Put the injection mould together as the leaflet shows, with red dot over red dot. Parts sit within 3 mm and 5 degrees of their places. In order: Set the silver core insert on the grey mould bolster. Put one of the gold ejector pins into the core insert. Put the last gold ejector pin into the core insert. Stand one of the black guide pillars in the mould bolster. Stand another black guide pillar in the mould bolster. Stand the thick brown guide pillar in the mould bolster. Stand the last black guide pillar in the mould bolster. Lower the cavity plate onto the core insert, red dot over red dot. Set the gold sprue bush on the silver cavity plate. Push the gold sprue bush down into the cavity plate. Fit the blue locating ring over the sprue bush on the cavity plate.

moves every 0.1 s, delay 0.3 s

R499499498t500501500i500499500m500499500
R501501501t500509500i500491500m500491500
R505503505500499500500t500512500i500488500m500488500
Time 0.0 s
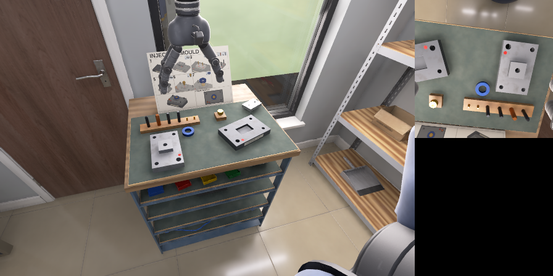C544 R489574385500600500405500469152t500408677i515590678m485590678e590463346

R512509513500498500500t500511499i500489499m500489499
R520515521500497500500t500503501i500499500m500499500
R526520528500496500500t500516504i500488503m500488503e514514507
R530523532501495500500t500500499i500498500m500498500e514515507
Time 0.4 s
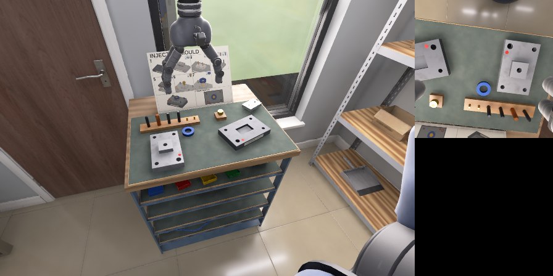C544 R492576388500600499405500468136t500420677i515578678m485578678e592464347

R531524534501495500500t500499498e514516508
R531524534501495500500t500499499i500500499m500500499e515521511
R531524535501494500500t500520502i500485502m500485502e518532517
R532525535501495499500t500499499i500501499m500501499e518532516
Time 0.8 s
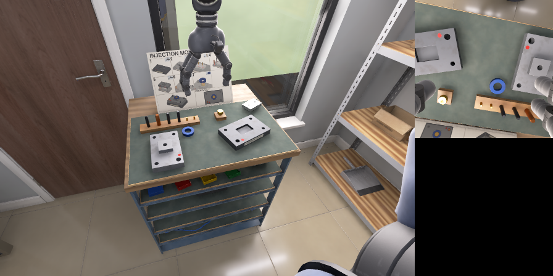C544 R504586401499600499408499462127t500424677i515574679m485574679e598470349

R532525535501495499500t500494498e513525512
R532525534501495499500i500509498m500509498e509519509
R531524534501495500500e512527512
R531524534501495500500e514532514
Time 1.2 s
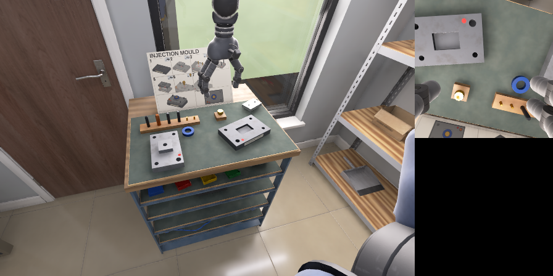C544 R518597416500600499411499455121t500427677i515571679m485571679e604481354

R532525535501495500500
R532525535502495499500
R531525535502495499500e505527512
R530524534501494500500e505531513
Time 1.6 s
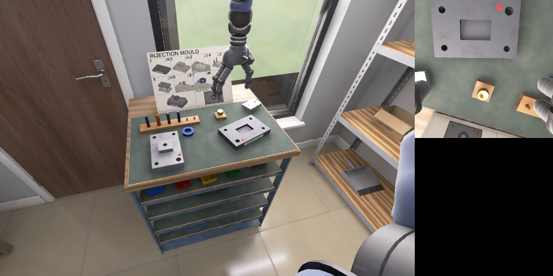C544 R531609431499600499415499448129t500424676i515575678m485575678e609492359

R531526534501495500500
R530526534501495500500e501531513
R529526533501495500500e500533514
R529527532501495500500
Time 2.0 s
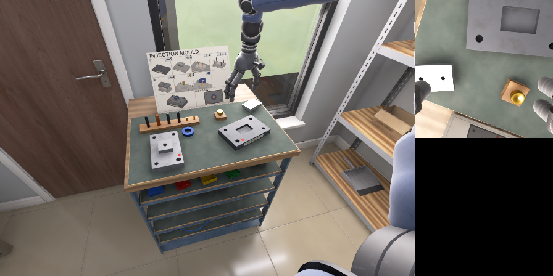C544 R545620446500600499419499441129t500424676i515575678m485575678e610502363

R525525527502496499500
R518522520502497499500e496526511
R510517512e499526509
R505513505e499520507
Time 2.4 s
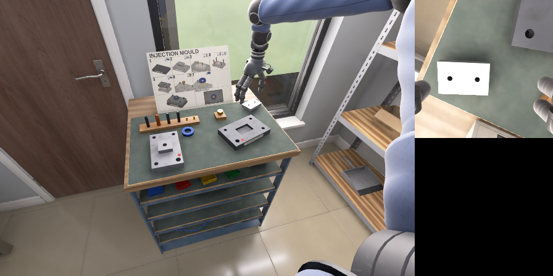C544 R557632459500600499423499436129t500424676i515575678m485575678e609513368

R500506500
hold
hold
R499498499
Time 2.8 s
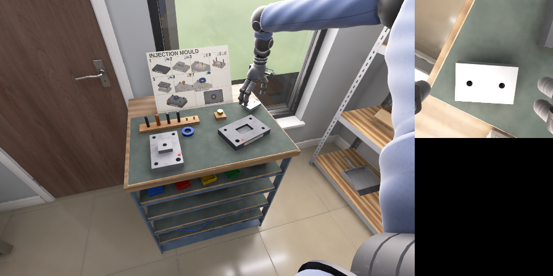C544 R560638463500600500424500435129t500424676i515575678m485575678e610519370

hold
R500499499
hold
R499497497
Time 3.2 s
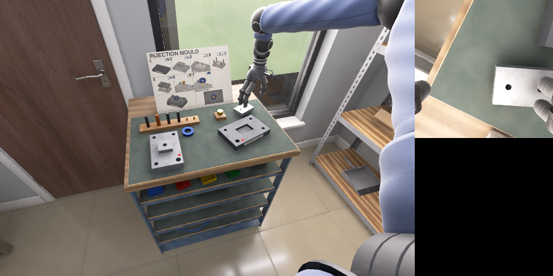C544 R560638463500600500424500435129t500424676i515575678m485575678e610520370

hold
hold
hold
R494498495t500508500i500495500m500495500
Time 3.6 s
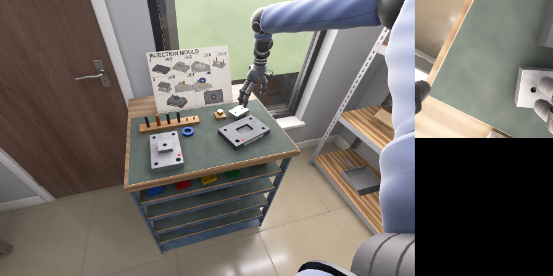C544 R560638463500600500424500435129t500424676i515575678m485575678e610519369

R487498489
R475498479t500506500i500495500m500495500
R466499472t500501500i500495500m500495500
R464500471e494500503
R468502474499501500500t500501500i500498500m500498500e492501504
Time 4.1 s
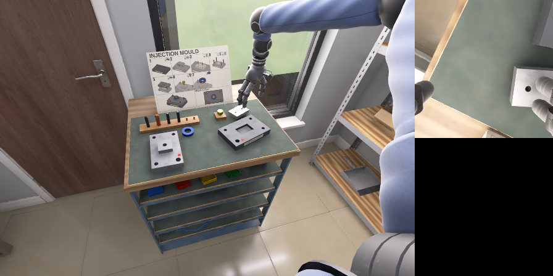C544 R557638460500600500424500435118t500430676i515571678m485571678e611519369

R479504483t500504501i500495501m500495501e493503504
R489506491t500501500i500499500m500499500
R495504495
Ri500502500m500502500
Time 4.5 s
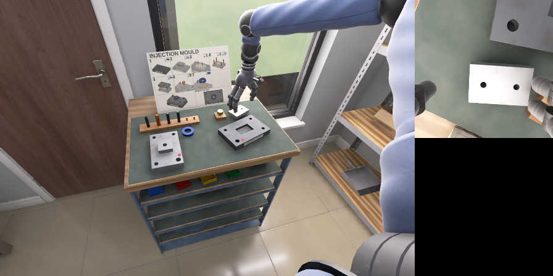C544 R543639450501600500423501436114t500431677i515567678m485567678e610518370

hold
hold
hold
hold
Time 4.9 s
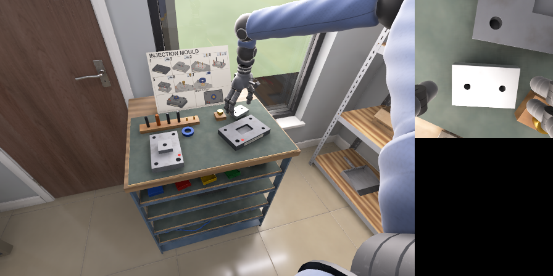C544 R541641448500600500423500436113t500432677i515567678m485567678e609519370

R499498499
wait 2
R499501499t500505500i500496500m500496500
R498504498t500506500
R498509498i500496500m500496500
R499512498i500495500m500495500
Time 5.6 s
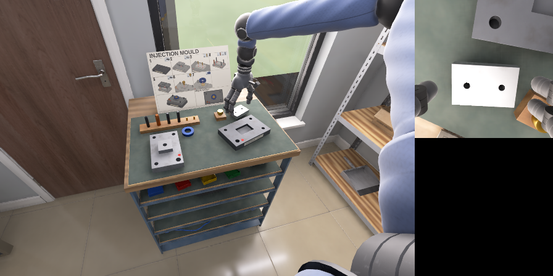C544 R541641448500600500423500436111t500433677i515567678m485567678e609519370

R499510499
R500506499t500501500i500495500m500495500
Rt500502500i500495500m500495500
Rt500503500i500495500m500495500
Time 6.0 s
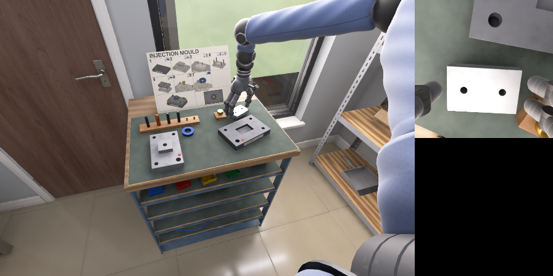C544 R541646448500600499423500436101t500437677i515561678m485561678e609522371

R499498498t500503500i500495500m500495500
Rt500504500i500495500m500495500
Ri500495500m500495500
Rt500503500i500495500m500495500
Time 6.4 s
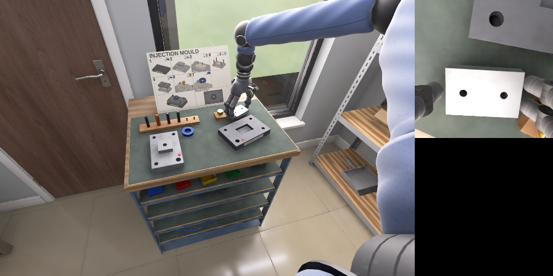C544 R541647448500600500423500436093t500440677i515555678m485555678e609522371

Rt500504500i500501500m500501500
R500497499t500499500i500500499m500500499
R500492499t500514499i500488499m500488499
R499485496t500530496i500475497m500475497
R500476485500501500500t500542490i500466494m500466494
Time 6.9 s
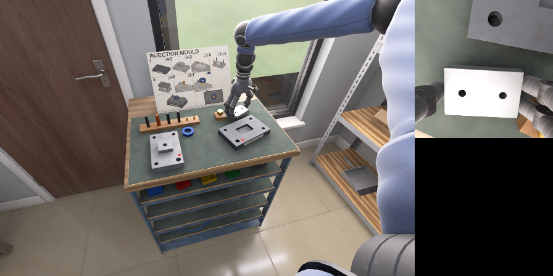C544 R541647448500600500423500436088t500443677i515553678m485553678e609522371

R501470472500503500500
R503475458500504500500t500534488i500470492m500470492e524490485
R503481450500505500500t500522493i500476494m500476494e527492483
R502487448499505500500t500485510i500509506m500509506e527495483
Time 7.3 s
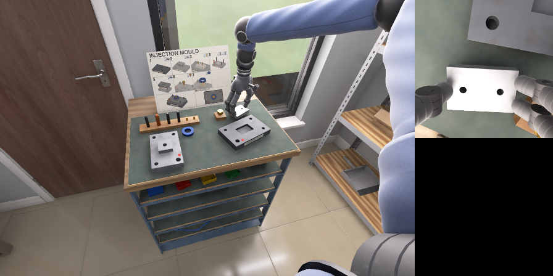C544 R541640444500600500423500436033t500474672i515529675m485529675e614519367

R501494466499503500500t500484512i500510508m500510508e515500491
Rt500488510i500508507m500508507e505503498
Ri500500502m500500502
Rt500508501i500496501m500496501
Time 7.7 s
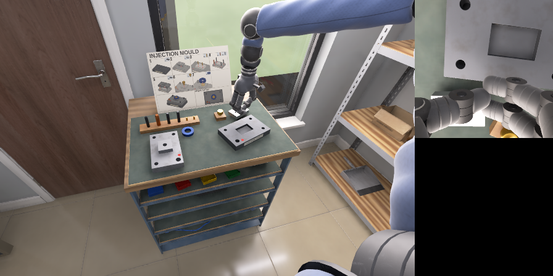C544 R542634428500600501419501441000t500493667i515510671m485510671e623516362

Rt500509500i500495500m500495500
Ri500495500m500495500
Rt500507500i500494500m500494500
Rt500499500i500499500m500499500
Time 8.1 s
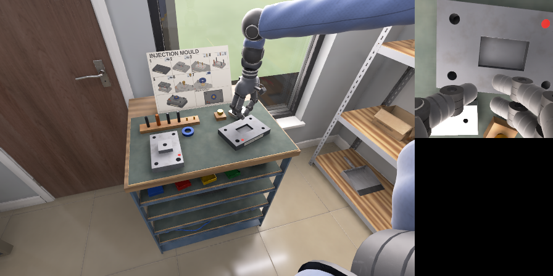C544 R542634424500600500418500442012t500484677i515518678m485518678e624516361

R499499502t500487500i500509500m500509500
R499499507500499500500t500477500i500518500m500518500
R499499517500498500500t500473500i500525500m500525500
R498499527500497500500t500473500i500527500m500527500
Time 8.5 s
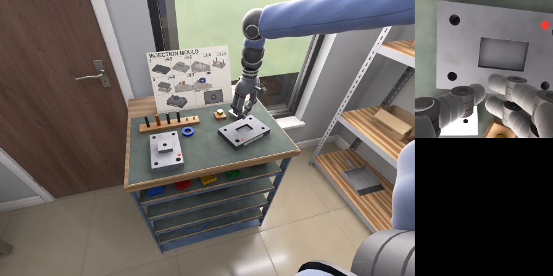C544 R542634425500600500419500442002t500489677i515513678m485513678e624516361

R498501536501497500500t500473500i500528500m500528500
R498503540501496500500t500476499i500524499m500524499e474503515
R499507534e475504514
R498512524501498499500
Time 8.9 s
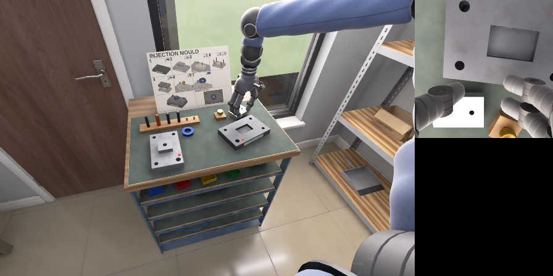C544 R542634432500600499420500440054t500461677i515537678m485537678e620516364

R499513512i500503500m500503500
R500510504501499500500
R500504499
R500501498
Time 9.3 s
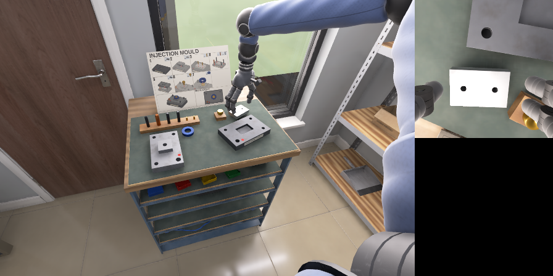C544 R541638447500600499423500436100t500438676i515560678m485560678e610518369

hold
hold
R498501499
R498505499
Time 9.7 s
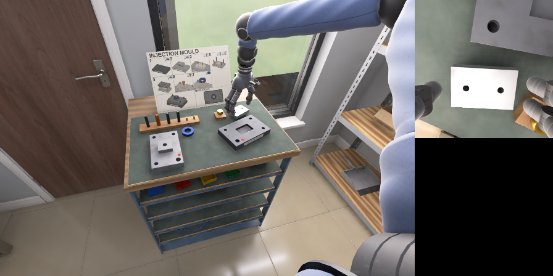C544 R542641447500600500423500436102t500437676i515561678m485561678e610519370

R499510499
R499512499
R499509499
R499505499
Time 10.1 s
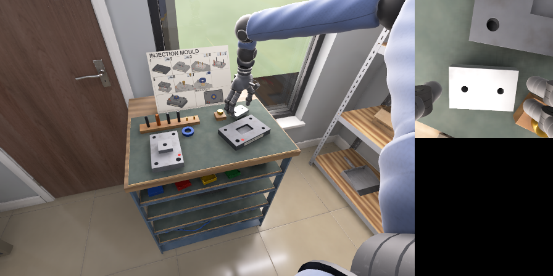C544 R541643447500600500423500436102t500437676i515561678m485561678e610520370

R500502499
hold
hold
hold
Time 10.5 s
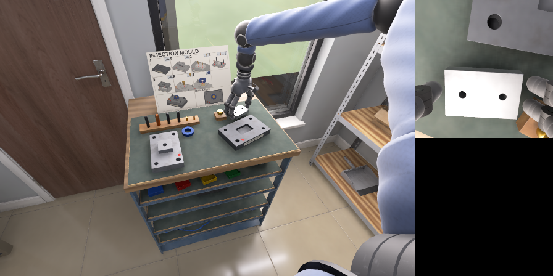C544 R541647447500600500423500436101t500437676i515561678m485561678e610522371

Rt500506500i500495500m500495500
Rt500507500
Ri500495500m500495500
Rt500502500i500495500m500495500
Ri500495500m500495500
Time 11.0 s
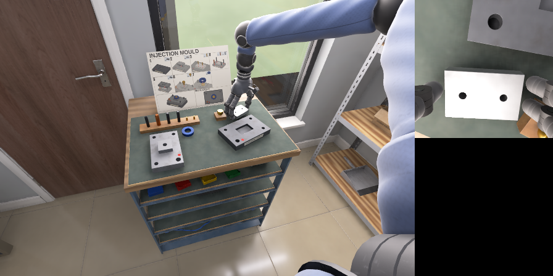C544 R541647447500600500423500436094t500442676i515558678m485558678e610522371

Rt500496500i500495500m500495500
Ri500495500m500499500
Rt500514500i500489500m500489500
Rt500532496i500477497m500477497
Rt500543490i500468494m500467494
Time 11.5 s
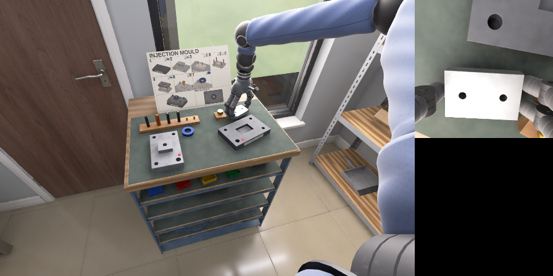C544 R541647447500600500423500436089t500441676i515553678m485553678e610522371

Rt500541491i500468494
Rt500543490i500464493m500465493
Rt500542490
hold
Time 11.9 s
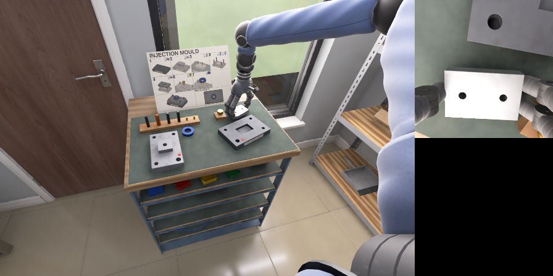C544 R541647447500600500423500436083t500446676i515551678m485551678e610522371

hold
R499492498
R499485495
R499474485500501500500
R500467472500503500500e516485488
R501466458500504500500e523485484
R502474449500505500500e527492483
R503483446500505500500e528498483
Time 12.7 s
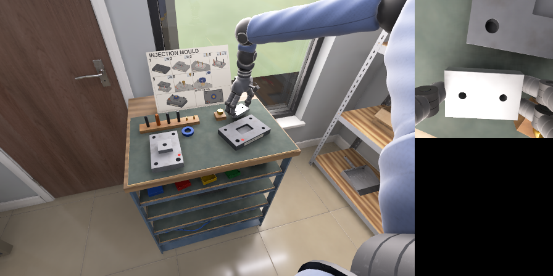C544 R541641443500600500422500437083t500446676i515551678m485551678e614518367

R503490448499505500500e526502485
R502497455499504500500e519504489
R500502465499503500500e514506493
R499506478499502500500e506507498
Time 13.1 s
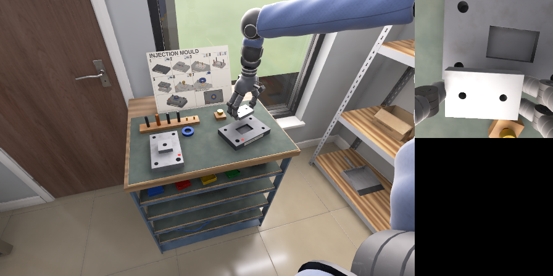C544 R543633424500600501418501442083t500446676i515551678m485551678e627516360

R499506490e501506501
hold
R500498499
hold
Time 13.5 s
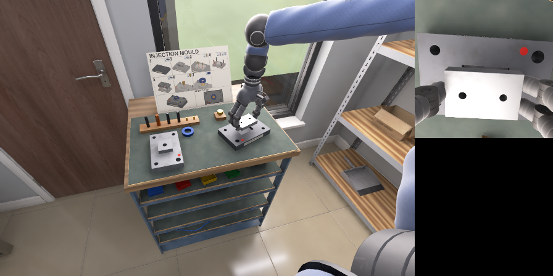C544 R543636411500600500416500446083t500446676i515551678m485551678e630518358

hold
R498498499
R498502499501500501500
R499505499
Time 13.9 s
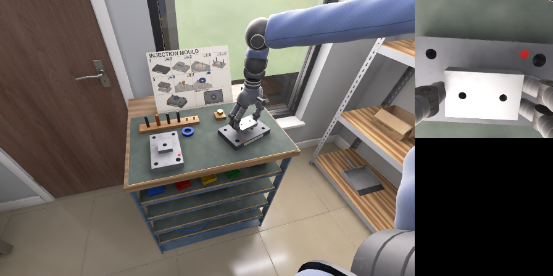C544 R543638411500600499416500446083t500446676i515551678m485551678e631518357

R500505498
R499504498
R499503498
hold
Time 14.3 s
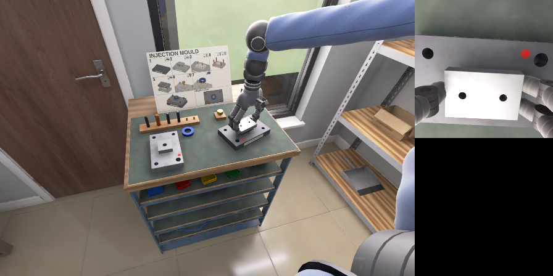C544 R543640411499600500416500446083t500446676i515551678m485551678e631520358

hold
R499500499t500522497i500482498m500482498
Rt500499500i500499500m500499500
Rt500499500i500501500m500501500
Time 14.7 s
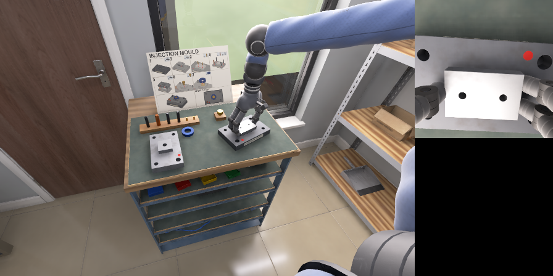C544 R543642411499600500416499446083t500446676i515551678m485551678e631521358

R499499499t500498500i500503500m500503500
R500493499t500498500i500504500m500504500
R500487498t500494500i500509500m500508500
R499484498m500507500
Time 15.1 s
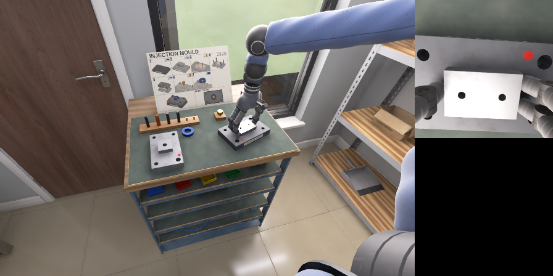C544 R543642412499600500416499446087t500443676i515552678m485552678e631521359

R499487498t500497500i500505500e499495499
R499492498i500501500e498496500
hold
R500498499
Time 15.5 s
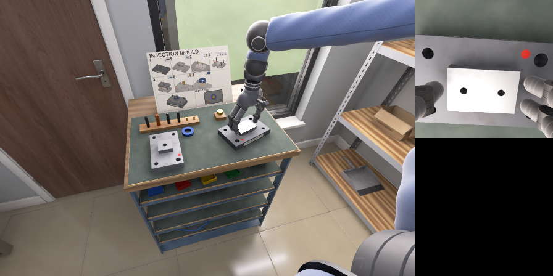C544 R543638412499600500416499446100t500438676i515560678m485560678e632519358

hold
R499498499t500505500i500495500m500496500
R496496500500498500500t500513500i500487500m500488500
R492493501500495500500m500488500
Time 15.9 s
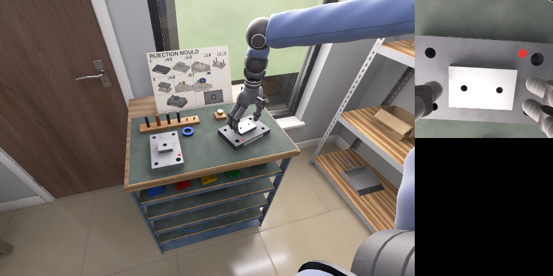C544 R543637412499600500416500446100t500438676i515561678m485561678e632518357

R486491504500490500500i500488500m500488500
R480490506500485500500t500507500i500488500m500488500
R476490508500482499500t500511500i500488500m500488500
R474490508500481499500t500511500i500488500m500488500e474489512
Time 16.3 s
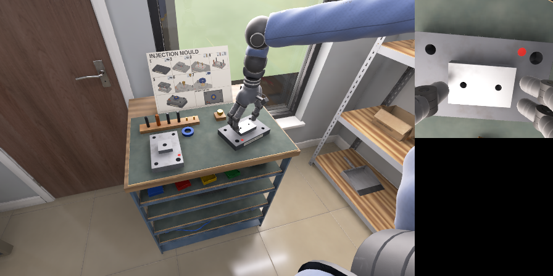C544 R541636412499600500419499442078t500449676i515549678m485550678e629517359

R472490508500480500500t500512500i500488500m500488500e474489511
R472489508501479500500t500512500i500488500m500488500
R473490508501480500500t500512500i500488500m500488500
R473491509500480500500t500512500i500488500m500488500
